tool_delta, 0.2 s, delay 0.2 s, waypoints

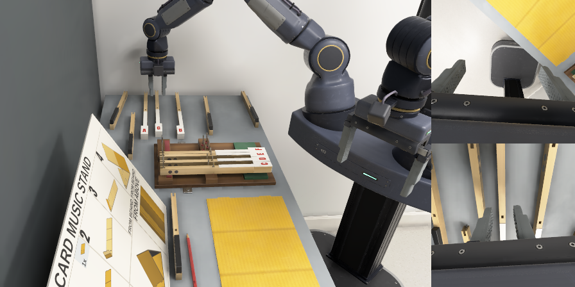R -156 597 1235, 0 100 0, 98 0 21, 30. L 302 387 546, 0 100 0, -68 0 73, 110. Base. Camera 1444, 4 54 84, 100 -7 0

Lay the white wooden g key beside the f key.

R506499512500500507500 L500500500500500500500
